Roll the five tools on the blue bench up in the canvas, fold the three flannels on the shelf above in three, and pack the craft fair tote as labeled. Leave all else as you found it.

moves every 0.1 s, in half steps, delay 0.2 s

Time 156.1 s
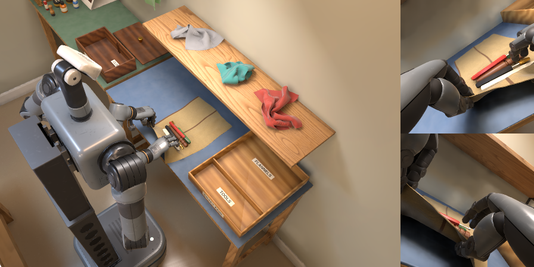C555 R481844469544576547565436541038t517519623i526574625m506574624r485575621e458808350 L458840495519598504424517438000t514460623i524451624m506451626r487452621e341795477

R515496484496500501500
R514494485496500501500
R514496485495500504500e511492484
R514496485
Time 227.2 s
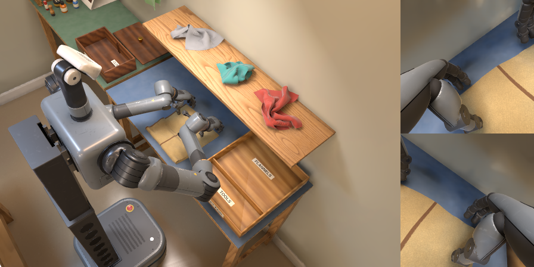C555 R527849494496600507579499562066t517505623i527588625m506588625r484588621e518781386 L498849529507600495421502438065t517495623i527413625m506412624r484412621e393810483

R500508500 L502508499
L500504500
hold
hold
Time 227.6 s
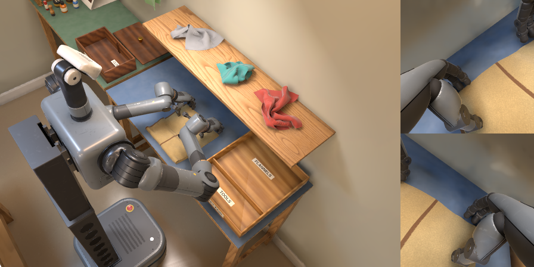C555 R528851494496600507579499562066t517505623i527588625m506588625r484588621e517782387 L498852529507600495421502438065t517495623i527413625m506412624r484412621e393810483

R500502500 L501500502t500505500i500495500m500495500r500495500
L505502504t500506500i501494500m500494500r499494500
R500502500 L506502505
R500502500 L506500505
R499502498 Lm500499500
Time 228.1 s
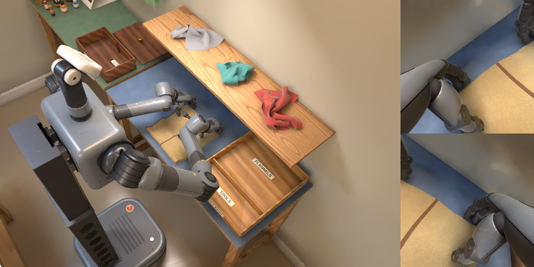C555 R527852494496600507579499562066t517505623i527588625m506588625r484588621e517782387 L499852529507600495421502438074t516499623i528408625m506408624r483407621e393810483

hold
hold
hold
R499500498t500507500i500495500m500494500r500495500 L498500497t500494500i500505500m500506500r500505500
R498500497t500512500i499490500m500489500r501489500 L495500496t500488500i499511500m500512500r501510500
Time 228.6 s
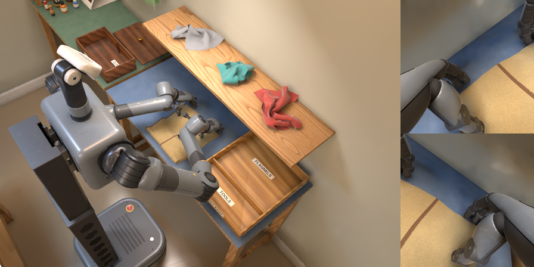C555 R527852494496600507579499562066t517505623i527588625m506588625r484588621e517782387 L499852530507600495421502438077t516501623i528407625m506406624r483406621e394810484

R495500496t500513500i499489500m500488500r501489500 L494500495t500487500i499511500m500512500r501511500
R495500496t500511500i499489500m500488500r501488500 L494500495t500488500i499511500m500512500r501511500
R495500496t500503500i500497500m500499500r500495500 L494500495t500489500i499512500m500512500r501512500
R495500496t501513498i499492499m500496499r500495500 L495500496t500490500i499510500m500506500r501511500
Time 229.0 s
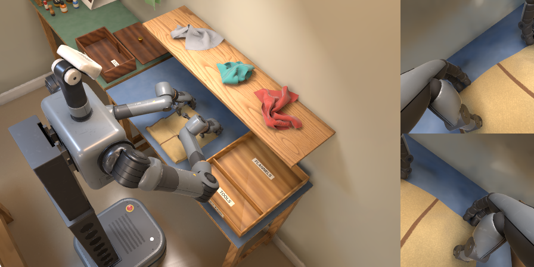C555 R527852493496600507579499562044t517517623i526578625m506577625r485577621e517783386 L498852529507600495421502438055t516489623i527417625m506418624r484416621e393810483

R495498496t502523494i499487497m500493498r500496500 L495500496t500497500i499505500m500505500r500505500
R496498498t499501500i500497500m500496500r500498500 L494500495t500498500i500503500m500503500r500504500
R496500498t499500501i500498500m500498500r500496500 L494500495t500502500m500500501r500503500
R495500496t500504500i500495500m500497500r501494500 L494500495t501491499i499507499m500502500r501507500
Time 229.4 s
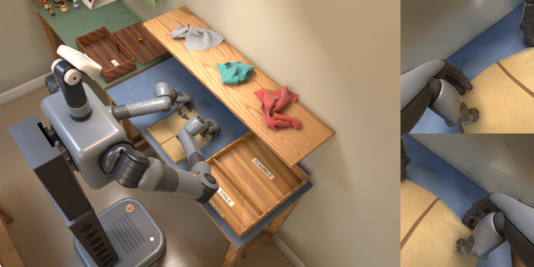C555 R526852492496600507579499562024t518529622i526569624m506572624r485571621e517783385 L497852528507600495421502438036t516480624i526428625m506426624r485427621e392810482

R495500496t501509498 L494500495t500499500i500501500m500501500r500500499
R496500495t500505499i500496499r500496500 L494500495t501495499i500504499m500503499r500502500
R495500496t500499501i500499500m500498500r500496500 L495500496t501489498i499507499m500505499r500505500
R495500496t499496502i500501501 L495500496t500501500i500497500m500499500r500498500
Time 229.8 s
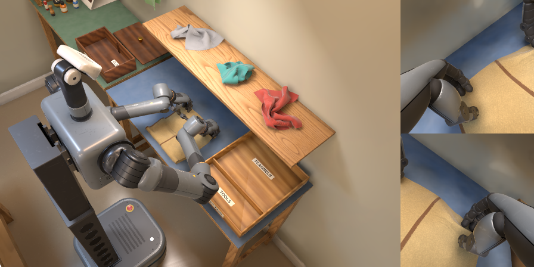C555 R525852492496600507579499562014t518535621i525563624m506568624r486565621e517783385 L496852527507600495421502438029t517476623i525432624m506429625r486432621e391811481

Rt500496502i500501501 Lm500498501
Rr500498500
Rt500498500m500499500r500497500 Lm500499500
Rm500499501
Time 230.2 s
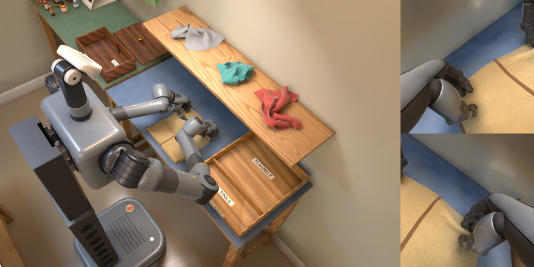C555 R524852491496600507579499562016t517532623i525563624m506566624r486562621e517783384 L495852526507600495421502438029t517476623i526430624m506429625r485430621e390811481

hold
hold
R500502500t500499501 L504494502t500503500i500498500m500498500r500498500
Rt500505499i500497499m500498499 L506490505t500508500i501492500m500492500r499492500
R500502500t501514496i499492498m500496498 L506494505t500514500i501487500m500487500r499487500
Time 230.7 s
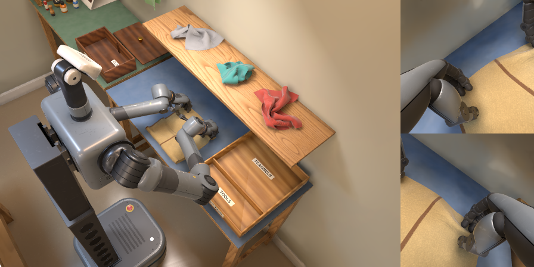C555 R524852491496600507579499562017t517531623i525563624m506565625r486559621e517783384 L495852526507600495421502438032t517477623i526429625m506429625r485429621e390811481

R500502500t502522492i499487496m500493497 L505498504t500517500i502484500m500484500r499485500
Rt502520492i499489496m500494498 L505498504t500516500i501485500m500484500r499485500
Ri499492497m500495499r500499500 L505498504i501490500
Ri499491497r500498500 L504500505m500495500
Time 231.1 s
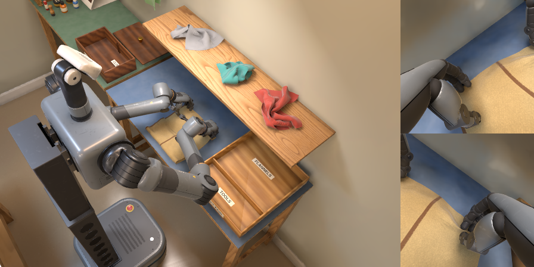C555 R524852491496600507579499562001t518541620i524556623m506561623r486559621e516783384 L496851527507600495421502438057t517490623i527416625m506416625r484416621e391811482

Rt502514495m500497500 L504502505r500498500
Ri499490497r500498500 L504502502
Rt502515494i499489496m500497499r500498500 L504500502
Rt502515494i499487496m500496499r500497500 L505498504
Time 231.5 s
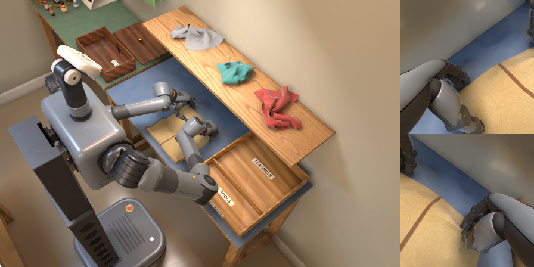C555 R524852491496600507579499562000t517543620i524557623m506557622r487557621e516783384 L497851528507600495421502438077t517500623i528407625m506406625r483407621e392810482

L505500504
Rt502516493 L505500504
Rt503517493i499486495m500496499r500498499 L505500504
hold
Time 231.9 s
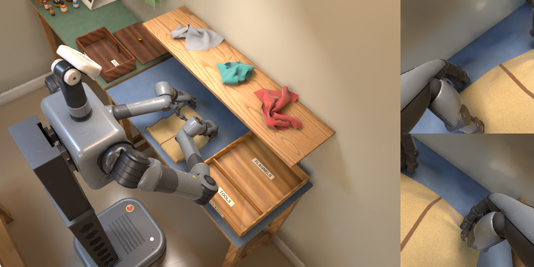C555 R524852491496600507579499562000t517543621i524557624m506556623r487554621e516783384 L498851529507600495421502438077t517500623i528406625m506406625r483406621e393810483

Rm500496498 L502500503
Rt503518492i499485494m500495498r500498500 L502504503
L501508502
L502508499
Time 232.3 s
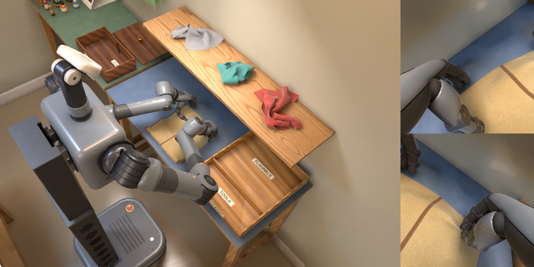C555 R524852491496600507579499562000t517543621i524556624m506555623r487553621e516783384 L499851530507600495421502438077t517500623i528406625m506406625r483406621e394810484

Rt503519492 L502508499
hold
hold
Rm500495498
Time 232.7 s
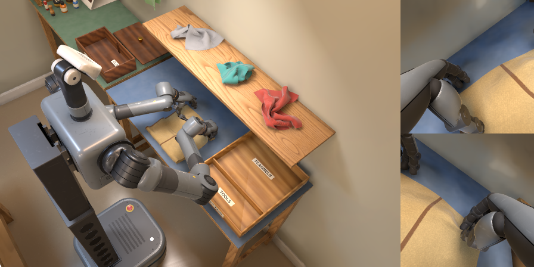C555 R524852491496600507579499562000t517543621i524556624m506555623r487551621e517783384 L499852530507600495421503438078t517501623i528406625m506406625r483406621e394810483

Rr500499500
Rt503519491i499484494 L499504498t500495501i500503500m500503500r500502500
L496504498t500490501i499508500m500508500r501508500
L494504495t500486500i499512500m500512500r501512500
Rm500494497 L494504495i499512500m500512500r501512500
Rt503520491 L495504496t501501500i499512500m500512500r501512500
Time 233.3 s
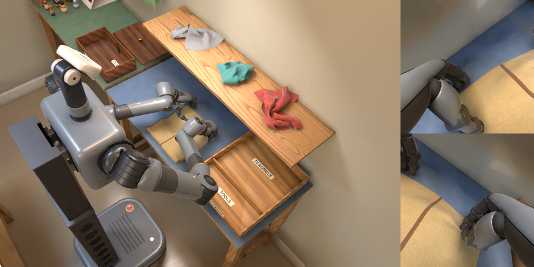C555 R524852491496600507579499562000t517543622i524556625m506555624r487551621e516783384 L499852529507600495421502438073t516499624i528410625m506409625r483409621e394810483

L496504498t501499500i500501500m500501500r501506500
L496504498t501488500i500505499m500502499r500505500
L494504495t502476498i499509499m500504499r500503500
L494504495t502470496i499514498m500508498
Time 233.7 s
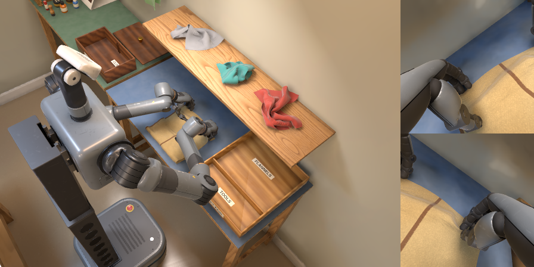C555 R524852491496600507579499562000t517543622i524556625m506555624r487551621e516783384 L498852528507600495421502438054t516493624i526423625m506422625r485423621e393810483

L495504496t502472495i499513498m500509499r500504500
Rr500499500 L496504498t502481494i499513497m500511498r501508500
L495502496t500493498i499508498m500510499r501510500
L494502495t499503501i500503500m500507500r501509500
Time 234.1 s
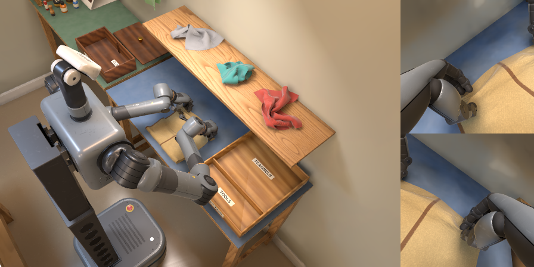C555 R524852491496600507579499562000t517543622i524556625m506555624r487551621e516783384 L497853527507600495421502438018t518466621i525435623m506427623r485427621e391811482

L494502495t499508504i500499502r501507500
L495502496t499508503m500502501r500506500
Lt499507503
L497502500m500502501r500504500
